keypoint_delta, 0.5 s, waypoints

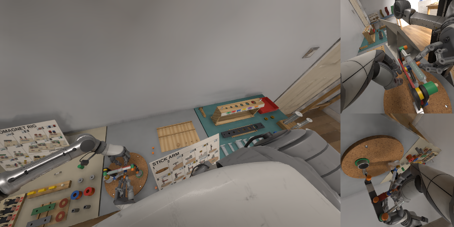R -239 693 94, -26 0 97, -79 58 -21, 6, tips 16 38 135, 26 59 135, 7 61 135, -11 47 60. L -274 694 176, 8 95 -30, -97 1 -25, 11, tips 16 -37 134, 25 -64 136, 7 -64 135, -11 -65 131. Base. Head -24 52. Camera 856, 0 79 61, 100 0 0

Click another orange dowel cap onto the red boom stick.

R499506511495503499504496501t497512497i498495498m500494497r500500501 L502500495496499498505499501t500500500m500500500r500500500 B500500500
